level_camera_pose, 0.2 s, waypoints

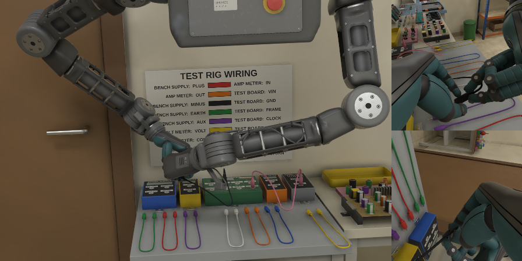R -65 464 1427, -2 51 86, -100 1 -4, 0, tips 15 38 124, 17 54 126, 7 45 64, -10 42 57. L -66 471 1456, 3 87 -50, -100 0 -5, 7, tips 16 -32 124, 16 -62 126, 7 -45 63, -10 -43 55. Base. Camera 610, -1 23 97, 100 4 0
R484616607498551586400501496000t500500500i500500500m500500500r500500500 L483618614503587450400500495007t500500500i500500500m500500500r500500500 B500500500

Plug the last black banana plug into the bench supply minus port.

Rt501508498i501491497m500500499r500499500 Li500501500r500501501
